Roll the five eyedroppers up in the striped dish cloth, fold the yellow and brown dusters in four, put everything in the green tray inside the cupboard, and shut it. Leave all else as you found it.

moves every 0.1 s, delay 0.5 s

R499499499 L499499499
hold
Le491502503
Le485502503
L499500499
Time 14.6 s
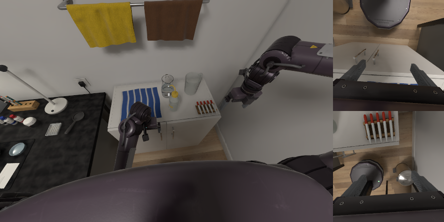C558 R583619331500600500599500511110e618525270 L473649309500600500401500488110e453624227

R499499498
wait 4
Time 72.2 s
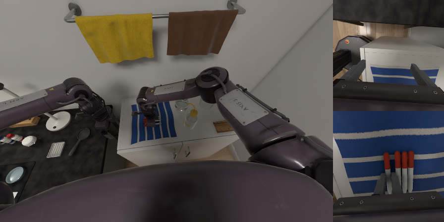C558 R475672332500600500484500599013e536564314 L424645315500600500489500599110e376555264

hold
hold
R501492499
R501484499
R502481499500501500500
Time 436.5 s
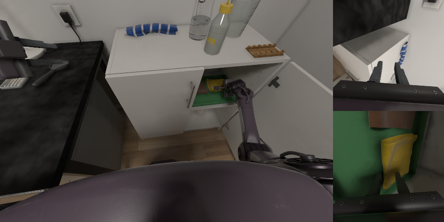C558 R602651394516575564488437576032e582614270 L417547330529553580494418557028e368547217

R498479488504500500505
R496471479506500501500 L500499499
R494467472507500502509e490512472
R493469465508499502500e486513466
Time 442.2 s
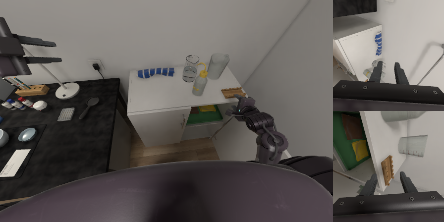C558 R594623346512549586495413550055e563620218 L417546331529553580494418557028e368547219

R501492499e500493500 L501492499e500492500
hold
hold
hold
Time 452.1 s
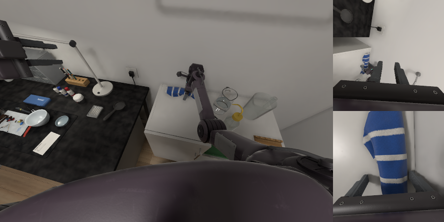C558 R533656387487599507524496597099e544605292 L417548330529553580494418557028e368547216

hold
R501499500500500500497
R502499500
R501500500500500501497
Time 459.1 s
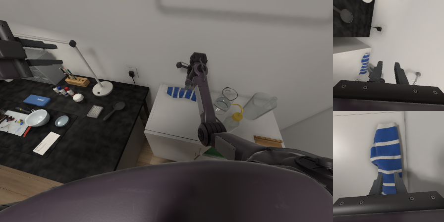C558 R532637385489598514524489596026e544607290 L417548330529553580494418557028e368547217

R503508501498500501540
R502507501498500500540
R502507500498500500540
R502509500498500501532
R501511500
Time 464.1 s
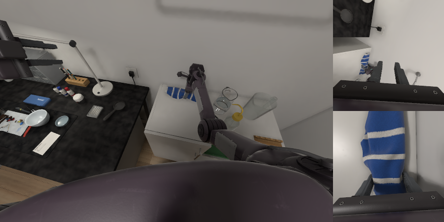C558 R534656386487599505524498597068e544605293 L417548330529553580494418557028e368547216

hold
R501499499501500500497
hold
hold
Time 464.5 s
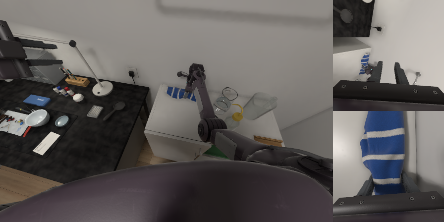C558 R534656386487599505524499597062e544604293 L417548330529553580494418557028e368547216

hold
R501500499500500501497
hold
R501499499500500500497
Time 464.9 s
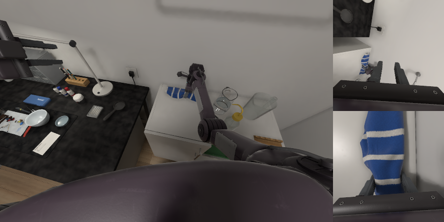C558 R534656386487599505524498597056e544605293 L417548330529553580494418557028e368547216

hold
R501499499500500500497
hold
R501500499500500500497
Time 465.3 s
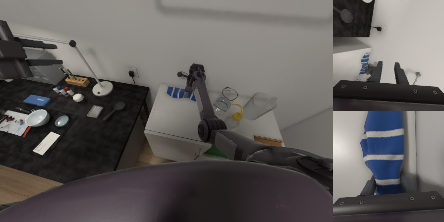C558 R534657386487599505524498597053e544605293 L417548330529553580494418557028e368547216

hold
R501499499500500500497
hold
R501499500500500500497
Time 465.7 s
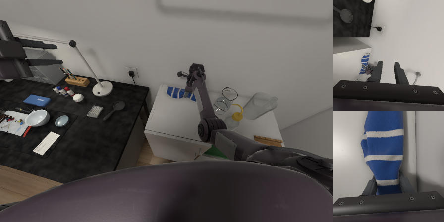C558 R534656386487599505524498597047e544605293 L417548330529553580494418557028e368547216

hold
R501500499500500500497
hold
R501500499500500500497
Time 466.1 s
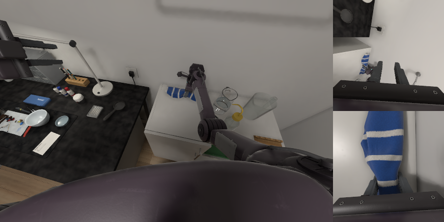C558 R534656386487599505524498597042e544605293 L417548330529553580494418557028e368547216

hold
R501500499500500500497
hold
R501501499500500501497
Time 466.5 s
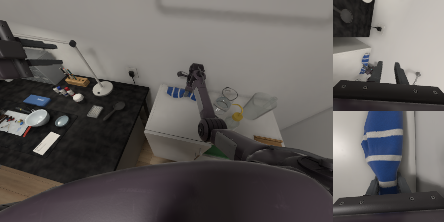C558 R534656387487599505524498597037e544604293 L417548330529553580494418557028e368547217

hold
R501501499500500500500
hold
hold
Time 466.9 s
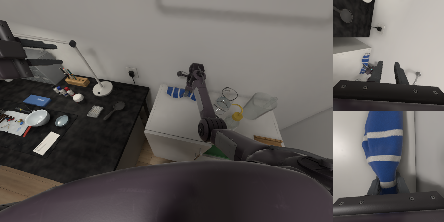C558 R534656387487599505524498597032e544604293 L417548330529553580494418557028e368547217

hold
hold
hold
R501499499
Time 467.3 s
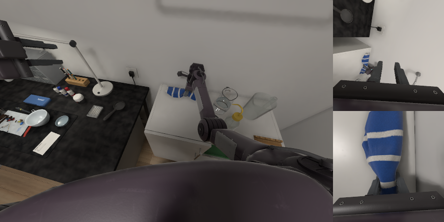C558 R534656387487599505524498597031e544604294 L417548330529553580494418557028e368547217

R501497499
R501496499
R501495498500500500497
R501495498
R501496499
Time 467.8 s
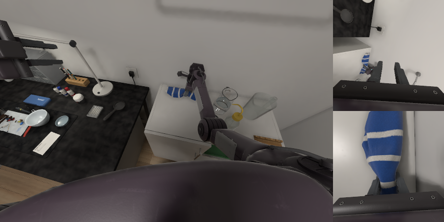C558 R534656387487599505524498597031e544604294 L417548330529553580494418557028e368547217

R501496499
R501496499
R501496499
R501495499
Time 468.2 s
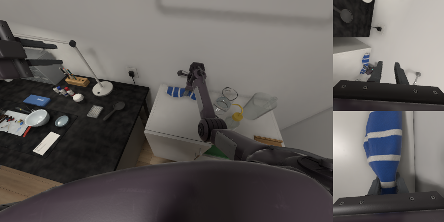C558 R534654387487599505524498597030e544604293 L417548330529553580494418557028e368547216

R501495498
R501496498
R501496499
R501496499
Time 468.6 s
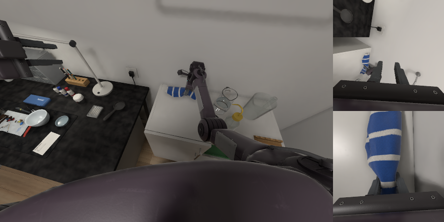C558 R534653387487599505524499597030e544604293 L417548330529553580494418557028e368547216

R501496499
R500496498
hold
hold
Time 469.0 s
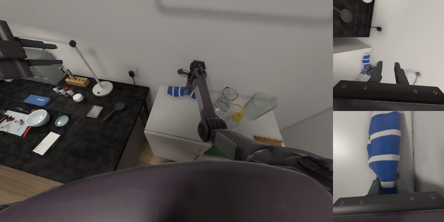C558 R534652386487599505524498597030e544604293 L417548330529553580494418557028e368547216

hold
R501494498502500500500
R500488497503500500500
R500487496504500499500
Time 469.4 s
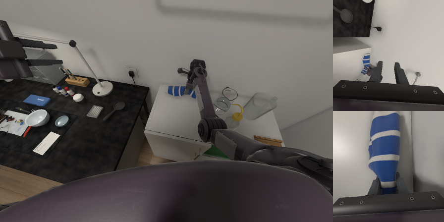C558 R534650386487599505524498597030e544604293 L417548330529553580494418557028e368547216

R499488494503500499497
R499489494503500499500
R498488494504500499500
R498490492504500499500
R498491492504500499497
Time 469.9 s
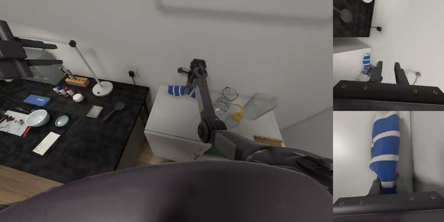C558 R534647386487599508524495597028e544606291 L417548330529553580494418557028e368547216

R499495495503500500500
R500498498501500500497
hold
R501500500500500500497
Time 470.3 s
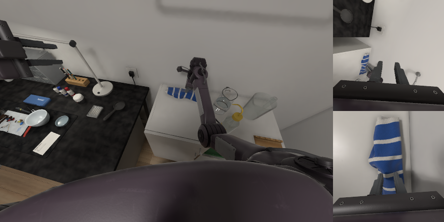C558 R533642383489598514524489597025e545609287 L417548330529553580494418557028e368547216

hold
R501499499500500500497
hold
R501499499500500500497
